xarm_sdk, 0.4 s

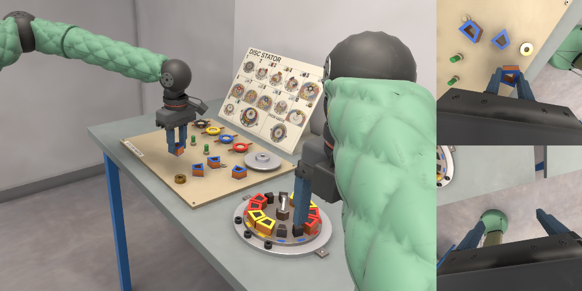R 588 -430 1123, 0 0 -100, 0 -100 0, 110. L 726 228 944, 0 1 -100, -97 -23 0, 31. Camera 244 -657 1437, 52 73 -44, 82 -57 2
right.set_servo_cartesian([587.6, -430.0, 1123.0, 180.0, 0.2, 0.0])
right.set_gripper_position(850)
left.set_servo_cartesian([726.1, 228.4, 944.3, 180.0, 0.4, -76.9])
left.set_gripper_position(242)

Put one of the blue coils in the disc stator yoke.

right.set_servo_cartesian([586.1, -430.0, 1123.8, 179.9, 0.1, -0.1])
left.set_servo_cartesian([738.9, 103.3, 944.8, 180.0, -0.1, -66.8])
left.set_gripper_position(166)
